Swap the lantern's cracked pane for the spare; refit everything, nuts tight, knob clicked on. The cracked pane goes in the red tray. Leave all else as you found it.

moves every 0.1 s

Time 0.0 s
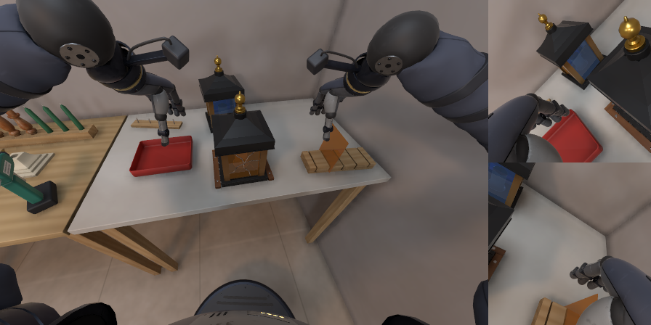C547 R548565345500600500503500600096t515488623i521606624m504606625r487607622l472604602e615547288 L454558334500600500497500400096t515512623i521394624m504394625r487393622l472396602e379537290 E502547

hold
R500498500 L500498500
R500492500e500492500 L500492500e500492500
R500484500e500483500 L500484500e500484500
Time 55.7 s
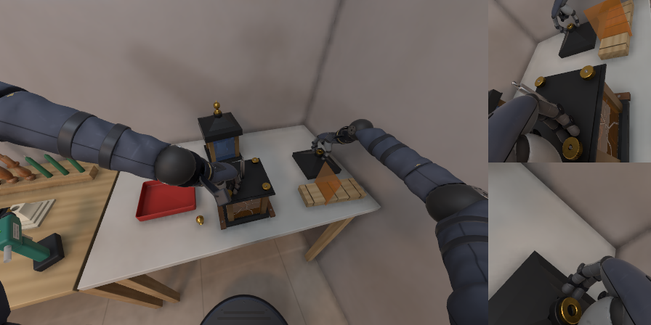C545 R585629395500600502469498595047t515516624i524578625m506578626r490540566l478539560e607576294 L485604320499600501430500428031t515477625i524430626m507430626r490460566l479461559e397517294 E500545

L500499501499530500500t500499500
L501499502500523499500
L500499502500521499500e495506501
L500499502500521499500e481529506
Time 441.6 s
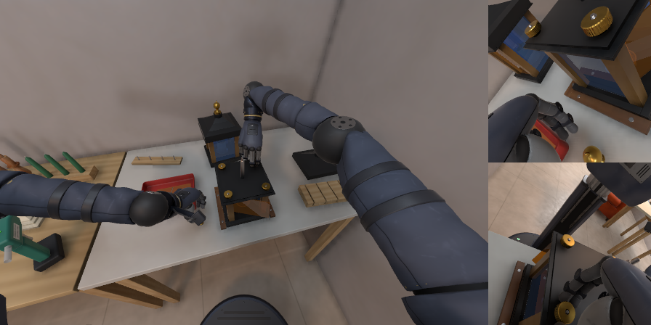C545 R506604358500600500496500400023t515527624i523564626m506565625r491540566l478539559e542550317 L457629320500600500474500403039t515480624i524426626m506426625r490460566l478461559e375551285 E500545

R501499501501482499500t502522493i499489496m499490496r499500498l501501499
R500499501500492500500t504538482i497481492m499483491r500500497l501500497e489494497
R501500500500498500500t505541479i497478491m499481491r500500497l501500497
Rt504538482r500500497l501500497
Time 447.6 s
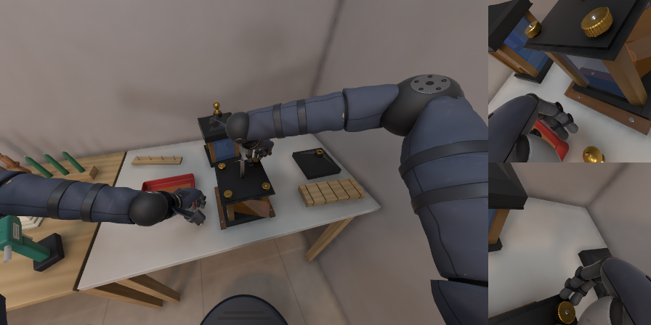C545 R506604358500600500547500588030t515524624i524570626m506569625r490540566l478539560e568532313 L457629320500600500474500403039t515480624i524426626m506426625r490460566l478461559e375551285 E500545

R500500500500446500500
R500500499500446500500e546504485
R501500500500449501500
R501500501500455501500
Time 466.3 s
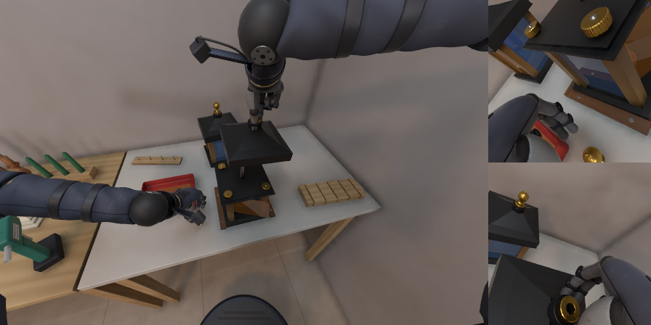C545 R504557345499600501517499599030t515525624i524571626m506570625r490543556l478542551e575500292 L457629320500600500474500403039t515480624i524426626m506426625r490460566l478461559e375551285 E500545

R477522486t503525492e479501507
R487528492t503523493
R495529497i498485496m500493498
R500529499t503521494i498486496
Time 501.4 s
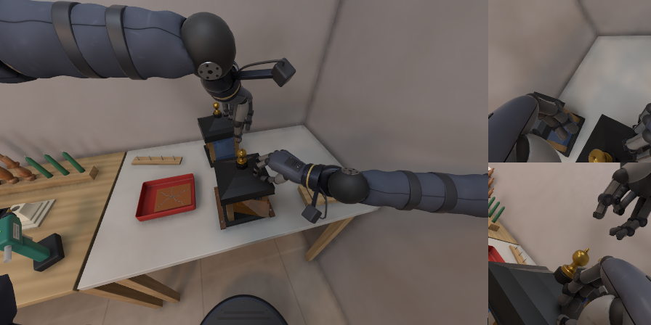C545 R509594331456582537437442552010t515535624i524560625m506560625r490540566l479539560e622555279 L495562340500600500474500403040t515481624i524426625m506426625r490459566l478461560e409510298 E500545

Rt500495501
hold
Rt501495502
hold
Rt501494502 L499501501
hold
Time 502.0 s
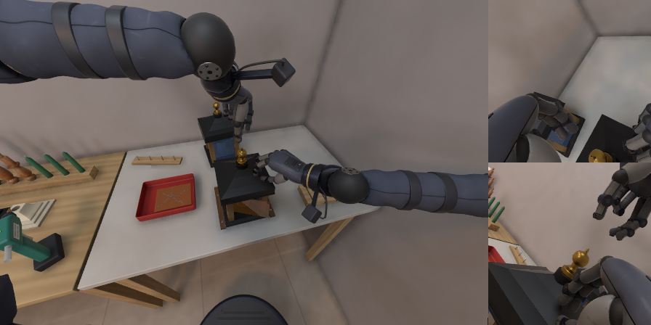C545 R509594331456582537437442552010t515535624i524560625m506560625r490540566l479539560e622555279 L495562340500600500474500403040t515481624i524426625m506426625r490459566l478461560e409510298 E500545

hold
Rt501493501
hold
L499502501
Rt501493502 L499506501
Rt501492502 L500509501
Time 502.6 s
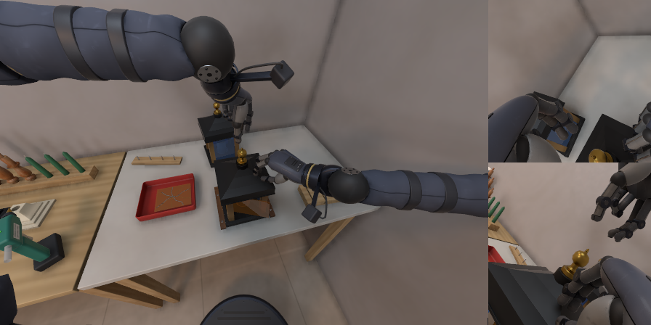C545 R509594331456582537437442552011t515534624i524560625m506560625r490540566l479539560e623555279 L495563340500600500474500403040t515481624i524426625m506426625r490459566l478461560e409511298 E500545

L500510500
Rt502492502 L500510500
L499510501
L499510501
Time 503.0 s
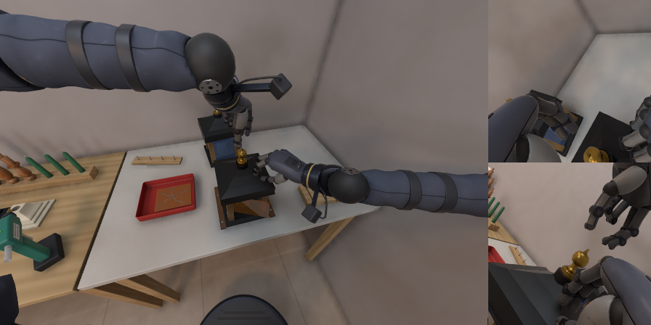C545 R509594331456582537437442552011t515534624i524560625m506560625r490540566l479539560e622555279 L495566340500600500474500403040t515481624i524426625m506426625r490459566l478461560e409513299 E500545

L500510501
Rt501492502 L500507501
L500504500
hold
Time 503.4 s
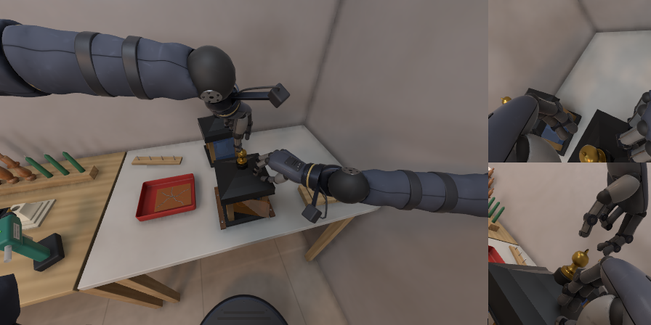C545 R509594331456582537437442552011t515534625i524560625m506560625r490540566l479539560e622555279 L495570340500600500474500403040t515481624i524426625m506426625r490459566l478461560e409514300 E500545

hold
Rt501491501
L500505501
L500513501e502502502
L500520501
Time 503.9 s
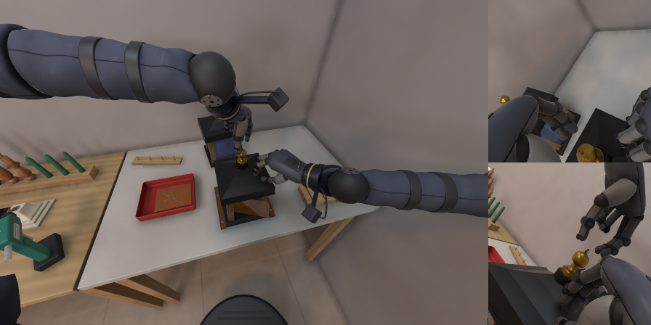C545 R509594331456582537437442552012t515533624i524560625m506560625r490540566l479539560e623555279 L495572340500600500474500403040t515481624i524426625m506426625r490459566l478461560e409514300 E500545

L500521501
L500521501
L500521500
L500516500
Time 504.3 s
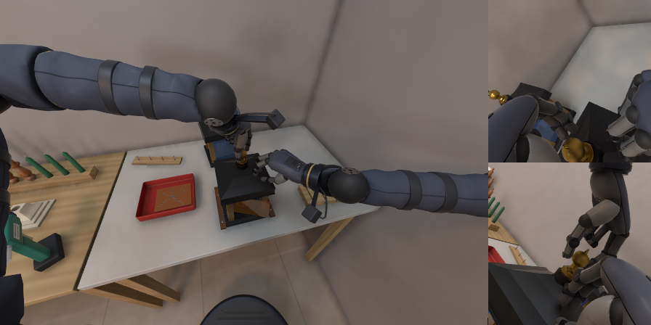C545 R509594331456582537437442552012t515532624i524560625m506560625r490540566l479539560e623555279 L495581340500600500474500403040t515481624i524426625m506426625r490459566l478461560e409518303 E500545

Rt500493502 L500508500
hold
hold
Rt500493502 Lt500495500i500504500m500505500
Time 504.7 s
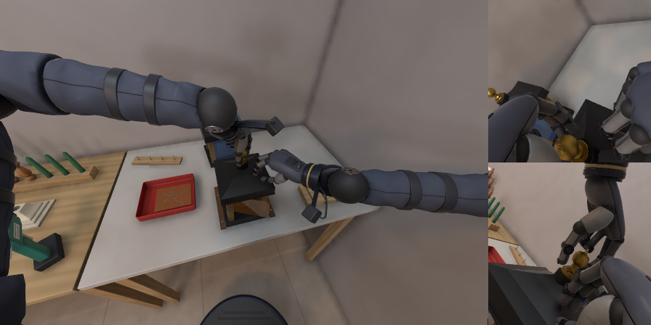C545 R509594331456582537437442552012t515533625i524560625m506560625r490540566l479539560e622555279 L495583340500600500474500403040t515481624i524426625m506426625r490459566l478461560e410519303 E500545

hold
Lt500495500i500504500m500505500
Rt500493501 Lt500496500i500504500m500505500
Lt500496500i500504500m500505500
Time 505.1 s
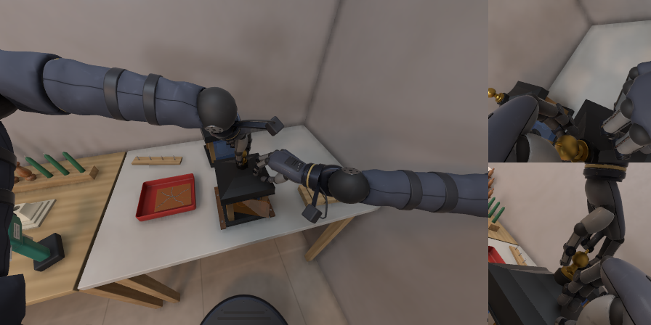C545 R509594331456582537437442552012t515533625i524560625m506560625r490540566l479539560e622555279 L495583340500600500474500403029t515475624i524431625m506432625r490459566l478461560e409519303 E500545

Lt500496500i500504500m500505500
Lt500496500i500504500m500505500
Rt500494501 Lt500496500i500504500m500505500
Lt500496500i500504500m500505500
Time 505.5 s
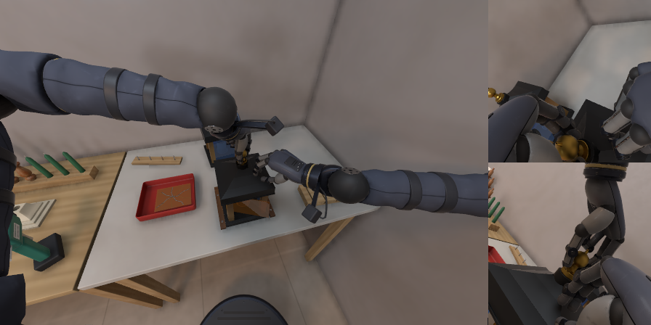C545 R509594331456582537437442552012t515533624i524560625m506560625r490540566l479539560e623555279 L495583340500600500474500403017t515470624i524437625m506439625r490459566l478461560e409519303 E500545

Lt500496500i500504500m500505500
Lt499500500i500504500m500504500
Li500504500
Li500505500m501500500
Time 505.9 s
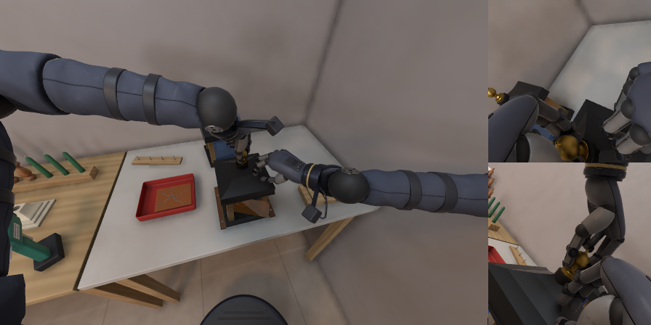C545 R509594331456582537437442552012t515533624i524560625m506560625r490540566l479539560e623555279 L495583340500600500474500403012t515470625i524441625m506443626r490459566l478461560e409519303 E500545

Lt501483495i499506498m500507497r500500499l501500499
Lt503471489i498511495m499512493r500500497l501500497
L500500501t505462481i497516492m498519489
Lt505464482i497515493r500500497l501500497
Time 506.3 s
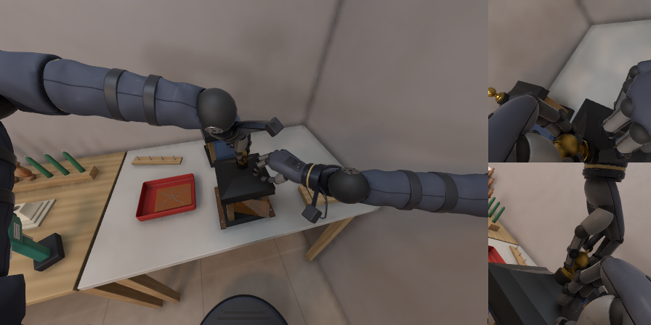C545 R509594331456582537437442552012t515533624i524560625m506560625r490540566l479539560e623555279 L495584340500600500474500403006t515465623i524444624m506443625r490459564l479461557e410519303 E500545

Lt505462479i496516492m498521487r499500497l501500498
Lt506458475i495518490m498523485l500500498
Lt507455471i495521489m498525484r500500497l500500498
Rt500495501 Ll500500498
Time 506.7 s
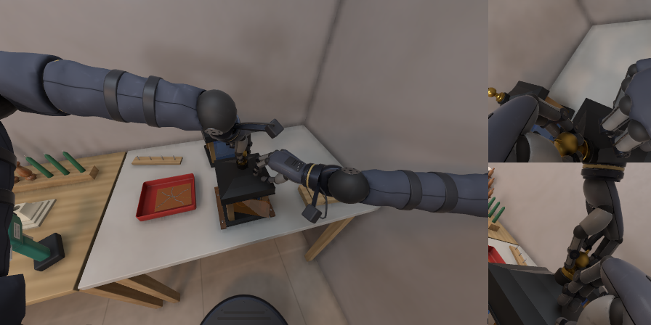C545 R510594331456582537437442552012t515533624i524560625m506560625r490540566l479539560e623555280 L495584340500600501474501404003t516463623i526445623m505444625r490460560l479461554e410519303 E500545

L501495503t506457472i493519490m499525483r500499497l500499498
Rt501495501 L501491503t506457473l500499498
L501487503t506458474i494519491m499525484r500499498l500499498
L501483503t506459475i494518491r500499498
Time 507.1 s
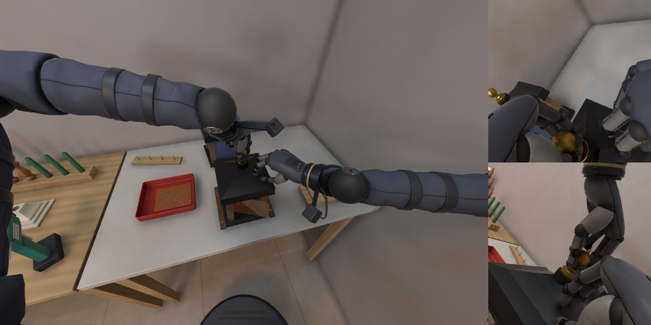C545 R509594331456582537437442552012t515533624i524560625m506560625r490540566l479539560e623555279 L495583339500600501474501404000t515460622i525445623m505446624r490459558l478460552e409519303 E500545

L501480502t503480491i497509496m500511494r500500499e500489494
L501488501t500503501i501501500m500498500r500500501l500500501
L500493501t500504501i501501500m500497500
L500497501r500500501
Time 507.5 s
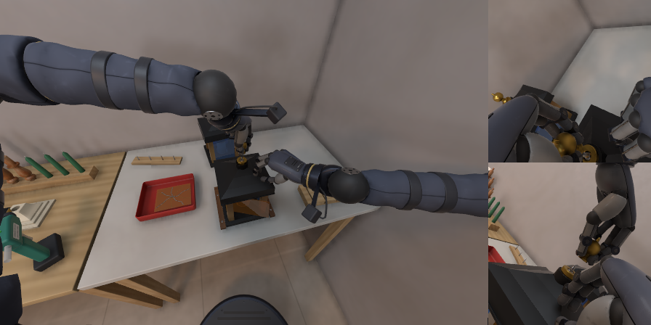C545 R509594331456582537437442552012t515533624i524560625m506560625r490540566l479539560e622555279 L495577340500600500474500403005t515463623i526444624m505443625r490458558l478459552e409516301 E500545

Lt500501500
hold
hold
Lt500504501i498497501m501499500r500501508l501502507
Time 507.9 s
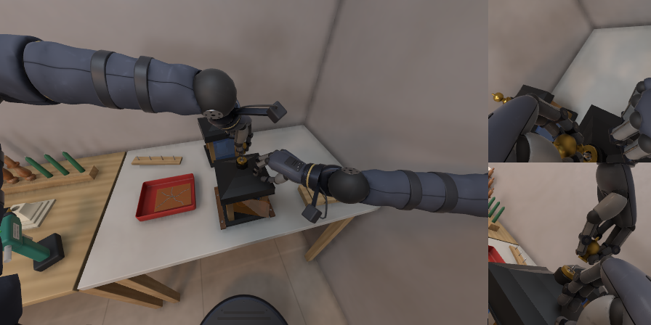C545 R509594331456582537437442552012t515533624i524560625m506560625r490540566l479539560e622555279 L495577340500600500474500403006t515464623i526444624m505442625r490459558l478459553e409516301 E500545

Rt500494502 L498499508t500497500i497500501m501502499r500501507
L495497523t501489497i497504499m501506497r500500503l501500503
R500495502 L487498530t502480493i498509497m500510496r500500497l501499498
R500482502 L477501524t501484494i498508497m499508496
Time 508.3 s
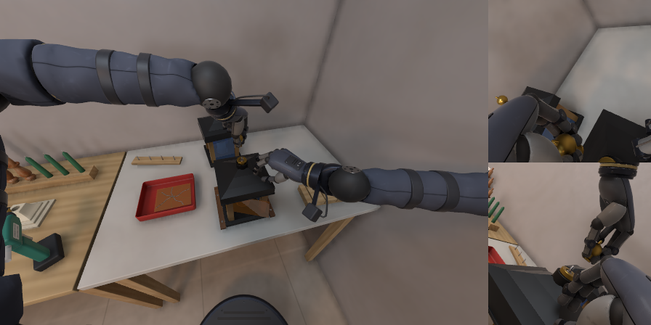C545 R509592331456582537437443553016t515529626i524560625m506560625r490540566l479539560e622554279 L491576349500600500474500403002t516461622i524444624m506443624r490459562l479460557e408518301 E500545

R498470502499502498500t500491500i500508500m500509500 L465502510t500492497i499504498m499505498r500500497l500500498
R494466502497506496500t500487499i500517500m500517501e490462510 L455501494t500495499i499502499m500504499r500500497l500500498e463504479
R488470503493511493500t500487498i500518500m500518500 L452503483t499497500i500502500m500503500l500500498
R484476506489515490500 L455508479m500502500r499500497l500499498
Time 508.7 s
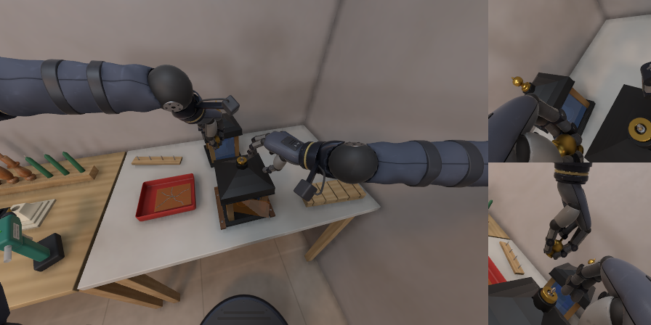C545 R507580333466587535440451563046t515516625i524577625m506577625r490540566l479539560e618540284 L473578346500600500474500403004t516463624i523444625m506443625r491460559l479460554e393521294 E500545

R483483509486517488500 L463518479500499501500t499497499i500501500l500499498
R483490511485518488500t500499500m500501500 L472528480r500499499
R484496511485518489500 L481538480t500499500
R485500510484518490500 L488546480i500500501m501501500r500499502l500500501e486521495
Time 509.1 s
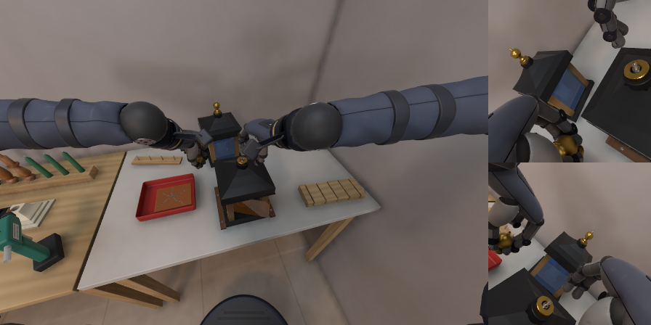C545 R501577337488597520454477586050t515514624i524580625m506579625r490540566l479539560e600522294 L462591337500600500475500403005t515464624i523444625m506443625r490459558l479459552e381529286 E500545

R484503510484519492500 L492551480t499500500m501500500r500500503l500500502e491523500
R484506511483519493500 L494553480t500499500r500500503l500501503e492526502
R488505508487514495500 L494554481r500500503l501501503e496528504
R494502504494507498500 L494554481t500499499i500500499e497529504
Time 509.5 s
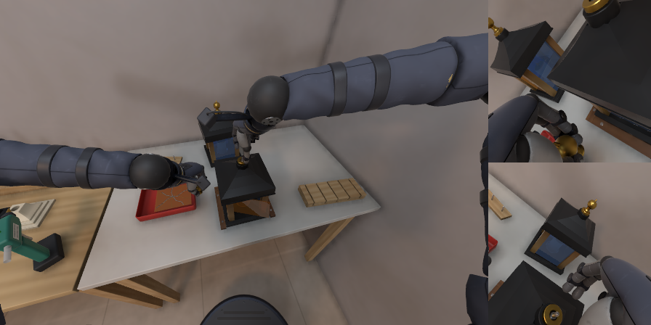C545 R496579339499600501473499596050t515514624i524580625m506579625r490540566l479539560e582515301 L460611330499600500475500403007t515465624i524443626m507443625r490459561l479460555e378539287 E500545

L495553480t500499499r500501502l500500502e497531503
R501500499500500500500 L496552479e498535502
L496548481l500500501e497533501
L495540485r500500501e500525500
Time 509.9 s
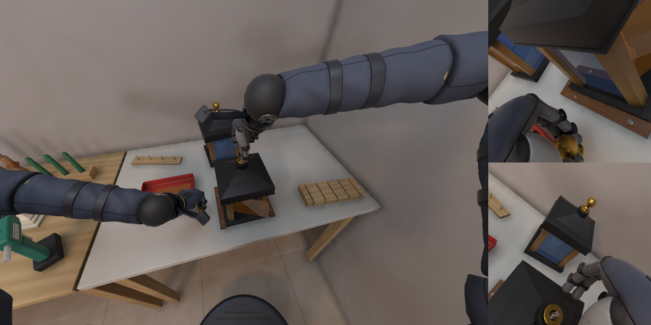C545 R495579340500600500475500597050t515514624i524580625m506579625r490540566l479539560e580515302 L457636321499600500475500403008t515466624i524443625m507442625r490460563l478460557e377553288 E500545

L496527491t501499500
L499512495
hold
Lt500499500
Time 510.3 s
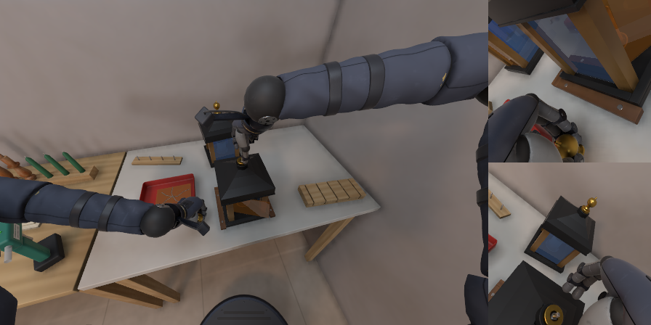C545 R495579340500600500475500597050t515514624i524580625m506579625r490540566l479539560e580515302 L457641319499600500475500403008t516466624i524443625m507442625r490460564l479460558e377558288 E500545

Ll500500501
hold
R500501500 L500500500
R500511500 L500504500
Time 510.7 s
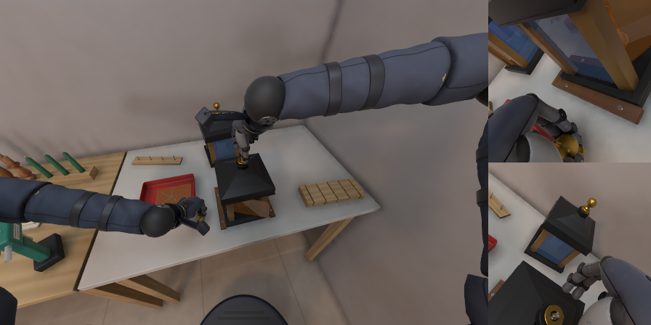C545 R495580340500600500475500597050t515514624i524580625m506579625r490540566l479539560e581515302 L457641319499600500475500403008t516466624i524443625m507442625r490460564l478460558e377558288 E500545

R500522501 L500508500
R500527501e496510506 L500509500
R500524501 L500507500
R500515499 L500503500
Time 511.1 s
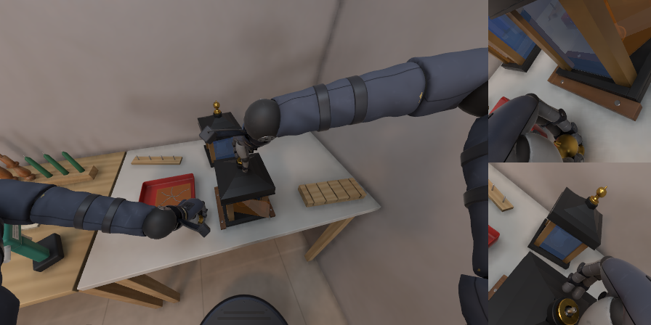C545 R495589340500600500475500597050t515514624i524580625m506579625r490540566l479539560e579518304 L457644319499600500475500403008t516466624i524443625m507442625r490460564l478460558e378560288 E500545

R500505499
hold
Rt500505500i500496500m500496500 L500500500
Rt500512500i500488500m500488500 Lt500499500m500501500
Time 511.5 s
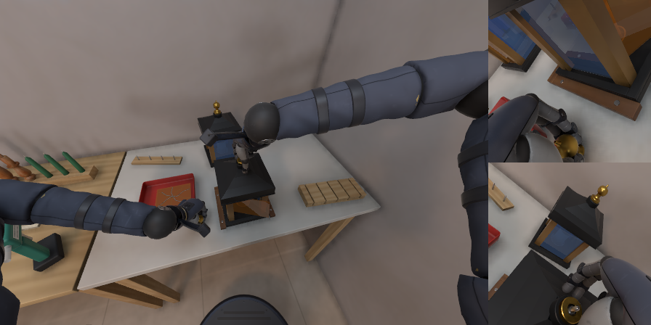C545 R495590340500600500475500597046t515516624i524577625m506577625r490540566l479539560e579519305 L457644319499600500475500403008t516466624i524443625m507442625r490460564l478460558e378560289 E500545

Rt501513498i499494499m500494499r500500499l500500499 L500500500t500501500i500499500m500499500
Rt500501500i500498500m500498500r499500500l501500500 Lt500502500i500497500m500498500
Rt500502500i500498500m500499500 Lt500504500i500496500m500496500
Rt502523494i499487498m500488497r500500499l500500499 Lt500505500i500495500m500495500
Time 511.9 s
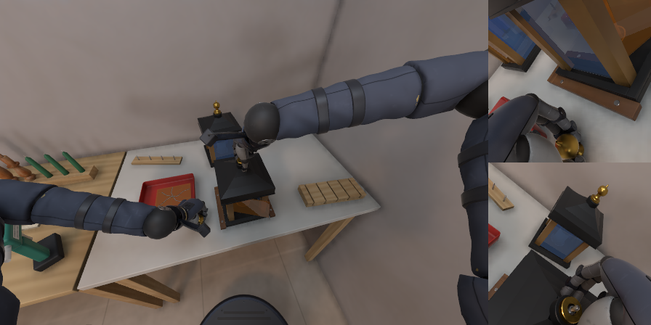C545 R495590340500600500475500597034t515522624i524571625m506571625r490540566l479539560e579519305 L457644319499600500475500403015t515469624i524439625m507439625r490460564l478460558e378560289 E500545

Rt505542482i497477493m499478491r500500497l500500497 Lt500509500i500491500m500489500r500500501
Rt506550474i497474490m499475489 Lt500507500i500492500l500500501
Rt506548476m499477490r500500497l501501497 Lr500500502
Rt506547477i497475491m499476490r500500497
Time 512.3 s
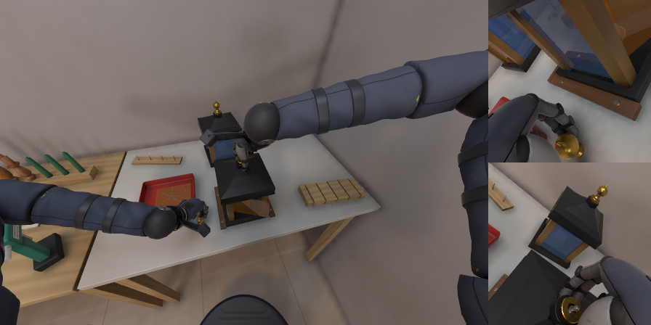C545 R495590340500600500475500597029t515525624i524569625m506569624r490540562l479540556e579519305 L457644319499600500475500403031t515476624i524431625m507429626r490460565l478460559e378560289 E500545

Rt505542481i497478493m499479492l501501498 Li500499500
Rt504535486i497482495m500483494r500500497l500500498
Rt503528490i498486496m501487495l500500498
Rt502520494i498490497m501491497r500501497l500500498
Rt501513497i499493498m500494498r500501497l500501498
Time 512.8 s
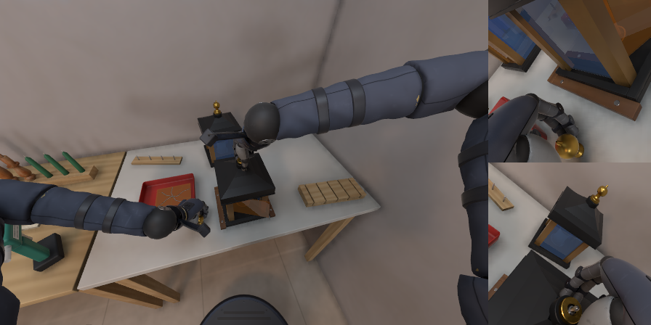C545 R495590340500600500475500597030t515524624i524569625m506569625r490540559l479540553e579519305 L457644319499600500475500403032t515477624i524430625m507429626r490460566l478460559e378560289 E500545

Rt501510498i499495499m500496499l500501498
Rr500501499
Rt501517496i499492498m500493498r500502499
Rt502526492i499487496m500489496r500502500 Lt500503500i500497500m500497500
Rt504535487i498482495m500484494
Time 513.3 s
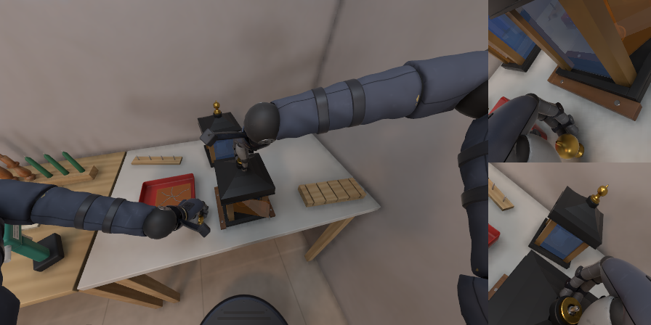C545 R495590340500600500475500597030t515523624i524568625m506569625r490543556l478541551e579519305 L457644319499600500475500403035t515478624i524429625m507428626r490460566l478460559e378560288 E500545

Rt504536487m499483494 L500499500
Rt504536486i497482494r499500499 Le498504497
Rt504534487i498483495 Lt500503500i500497500m500498500
Rt503530490i498485496m500486495 L500499499
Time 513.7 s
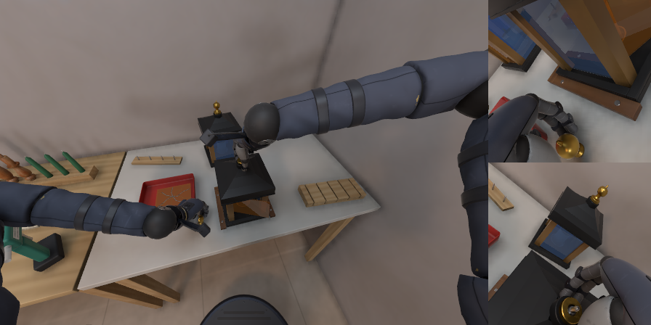C545 R495590340500600500474500597030t515524624i524568625m505569625r490543556l478541551e579519305 L457644319499600500475500403040t515481624i524426625m507425626r490460566l478460559e377561288 E500545

Rt503525492i499488496m500488496l500501500 L500496500
Rt502521494i498490497m500490497 L501493500
Rt502517496i499491498m500492498r500501500 L501489500500501499500
Rt501515496i499492498m500493498 L500482500
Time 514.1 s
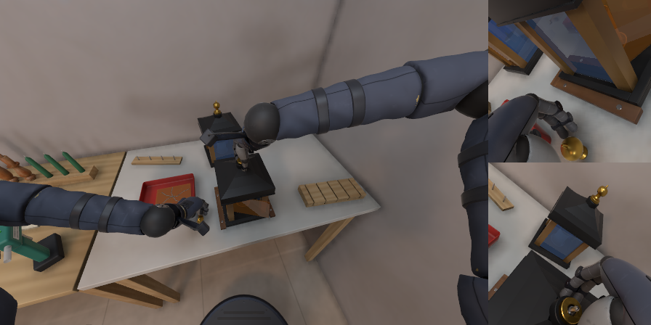C545 R495590340500600500474500597031t515523624i524569625m506569625r489543556l478542551e579519305 L457640319500600500474500403043t515482624i524424625m507425626r490460566l478460559e377560287 E500545

L500476500e496485496
Rt502518496i499491498m500492498 L500472500e497482497
Rt502525493i498488497m500489496e500499500 L500473500e497483496
Rt503532490i498484496m500485495 L500483500
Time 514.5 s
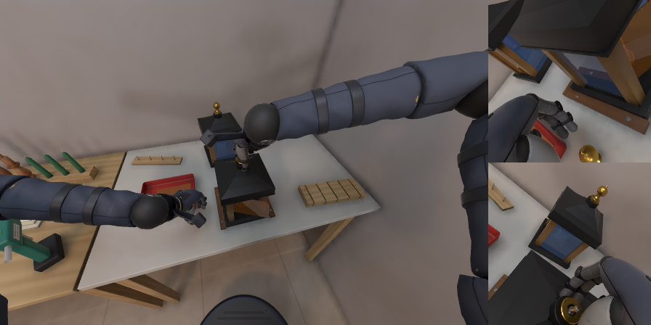C545 R495590340500600500475500597030t515523624i524568625m506569625r490543556l478542551e579519305 L457629319500600500474501403043t515482624i524424625m507424626r490460566l478460559e375553285 E500545

hold
Rt503530490i498485496m500486495 L500499500
Rt503526492i498487496m500487495
Rt502521494i498489497m500490497
Rt502518495i498491497m499492497
Rt502516496i498492498m499493498
R499501500t502515497i499493498
Rt502519495i499491498m500492497
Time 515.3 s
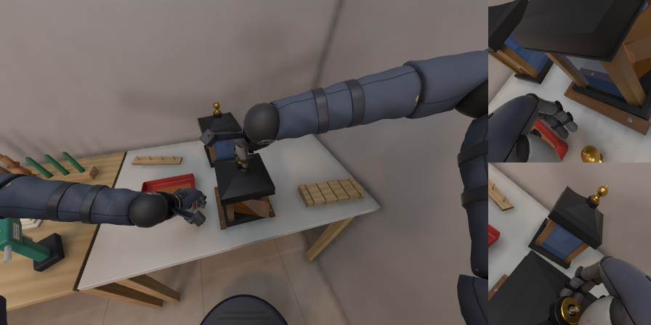C545 R495590340500600500475500597031t515523624i524569625m506569625r490543556l478542551e579519305 L457629319500600500474500403043t515482624i524424625m507424626r490460566l478460559e374552285 E500545

R500501500t503525493i499488497m500489496
Rt503526492
Rt503528491i498487496m500488495
R500497500
R500490500
R500480500i498486496m500487496
R500470500
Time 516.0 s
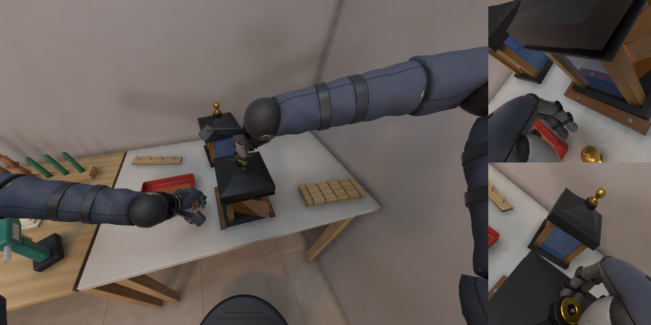C545 R495586340500600500474500597030t515523624i524568625m506568625r490543556l478542551e580518303 L457629319500600500474500403043t515482624i524424625m507424626r490460566l478460559e374552284 E500545

R499464499t503525492i498487496m500489496
R499462499t503523493i498488497m499489496e501483489
R500463500t502521494i498489497m499490496e501484489 L500500499
R500463500t502520495m500491497e501486490
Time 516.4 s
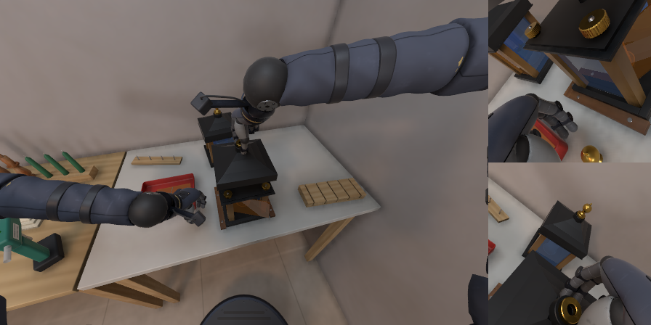C545 R495573340500600500475500597030t515523624i524569625m506568625r490543556l478542551e581511299 L457629319500600500474500403043t515482624i524424625m507424626r490460566l478460559e374552285 E500545

R500471500i499489497m500491497
R500485499
hold
Rt502521494
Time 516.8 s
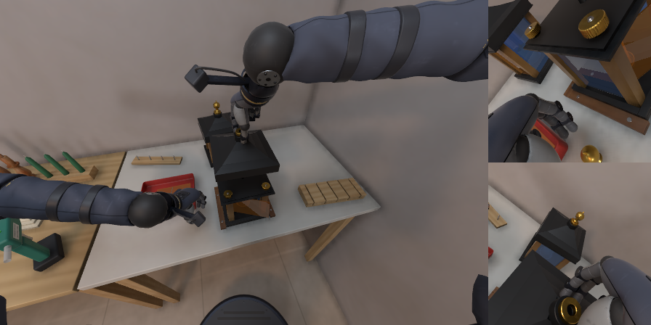C545 R495564340500600500475500597030t515523624i524569625m506568625r490543556l478542551e581509298 L457629319500600500474500403043t515482624i524424625m507424626r490460566l478460559e374552285 E500545

Rt502522494m500490497
R505495503t502523493i498489497 L500492500
R514488508500501500500t502525493i498488497m500489496 L500478500
R526484516500504500500 L502468500500504500500t500498500m499501499
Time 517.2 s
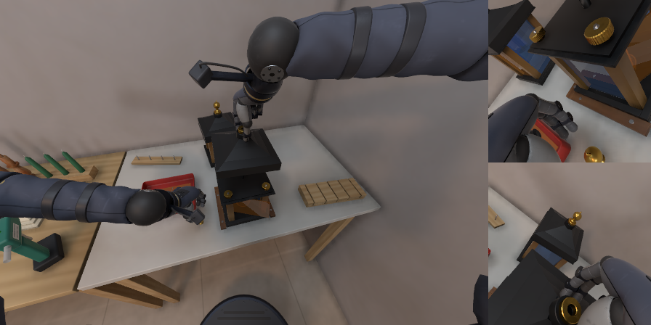C545 R498562341500600500475500597030t515523624i524569625m506568625r490543556l478542551e583509297 L457625319500600500474500403043t515482624i524424625m507424626r490460566l478460559e374550284 E500545

R538486523500506500500 L504466500500512500500t501485497i499506499m499508498r500500499l501500499
R545490527500506500500t501523493e525506490 L507468500500522500500t500496500i500503500m500504500r499500500l501501500e492477484
R548495529500506500500t501522494m500490496e525508490 L509471500499531501500t501487498i499506500m500506499r500500499
R548497530501507500500e523510491 L510472501499536500500t503473491i499515497m500513496r500500497l500500498
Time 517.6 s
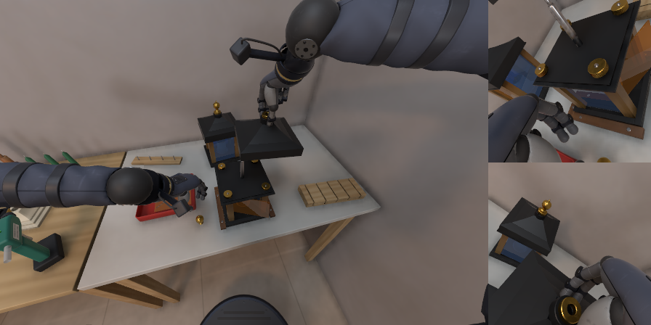C545 R515558352500600500484500599030t515524624i524569625m506569625r490543556l478542551e593512293 L459611319499600500447499415029t515474624i524428625m506430625r490460566l479461559e371541278 E500545

R548499530501507499500t501521494i499489497e520511493 L510473501500537500500t500504501i500500501m500499501r500500501l500500501
R547499529500506499500t501520495e517510494 L510475502500536499500i501496501r500500501l500500501
R546499529500506500500e515510495 L510479502500536499500e503501505
R546500529500507500500e513510496 L510483501500537499500t499508501e505512511
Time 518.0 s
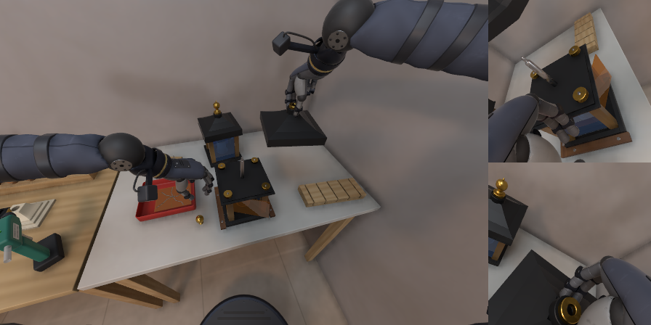C545 R535558365500600500493500600030t515523624i524569625m507568625r490543556l478542551e601517291 L464601320500600500411500454031t515475624i524430625m506430626r490460566l479461560e371536276 E500545

R546502529500507500500m499491497e511510497 L510487500499538500500i500499500m500499500
R544507528501506500500e509511499 L511490501500539500500
R541514525501506500500t502522494e508512500 L511492501500539500500
R537523522500505499500e507515502 L511495500500538500500
